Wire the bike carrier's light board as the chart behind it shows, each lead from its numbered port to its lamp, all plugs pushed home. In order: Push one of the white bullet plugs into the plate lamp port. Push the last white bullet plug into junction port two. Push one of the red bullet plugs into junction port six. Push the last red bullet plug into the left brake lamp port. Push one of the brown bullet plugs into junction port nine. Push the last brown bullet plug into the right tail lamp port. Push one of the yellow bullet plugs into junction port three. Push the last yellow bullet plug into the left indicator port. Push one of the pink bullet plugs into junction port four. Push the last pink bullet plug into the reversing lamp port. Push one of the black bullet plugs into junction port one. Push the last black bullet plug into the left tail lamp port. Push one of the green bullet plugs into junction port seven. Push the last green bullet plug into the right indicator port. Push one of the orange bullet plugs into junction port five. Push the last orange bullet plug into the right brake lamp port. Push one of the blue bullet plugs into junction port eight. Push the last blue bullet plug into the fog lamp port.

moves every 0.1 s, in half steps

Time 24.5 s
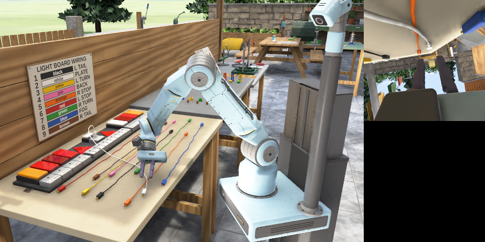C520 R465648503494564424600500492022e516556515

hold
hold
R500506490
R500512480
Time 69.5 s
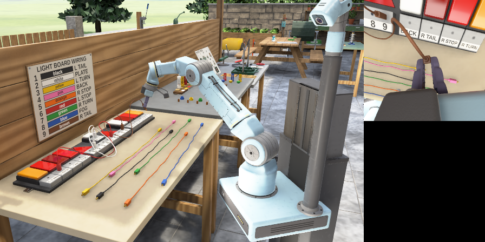C520 R446628653464593499496500600012e517572593

R442512507503540535500
R449520508505540536500
R460528508507540536500
R467534510510538533500
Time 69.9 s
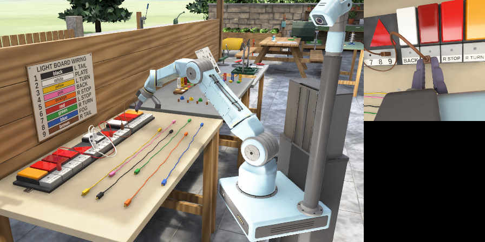C520 R436632655442580515526500597012e518569590

R476538508511534529500
R486538508508526520500
R493532505506516511500
R496522501503506505500
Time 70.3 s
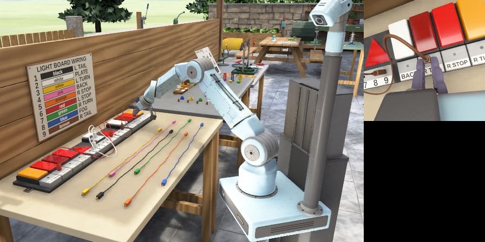C520 R433639656436571529541500591012e518569590

R500512502502502502500
R500504502
hold
hold
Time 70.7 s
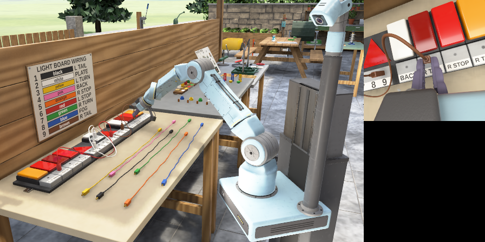C520 R432640657436571529542500591012e518569591

R500508500
R502518500502498500500
R502520500
R500516500
